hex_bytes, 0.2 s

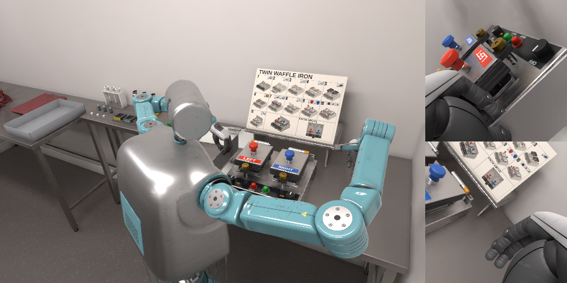R 393 620 749, 0 100 0, 27 0 96, 34, tips 15 22 125, 23 71 126, 6 71 125. L -17 782 1131, 6 100 -4, -83 7 55, 0, tips 16 -42 123, 24 -53 125, 6 -52 125. Base. Camera 909, -5 54 84, 100 9 0

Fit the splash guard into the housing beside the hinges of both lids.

800800800800800800A428008008008008008008008008007E97C05F27E57FC7A8FFF800800800800800800800800800800800800
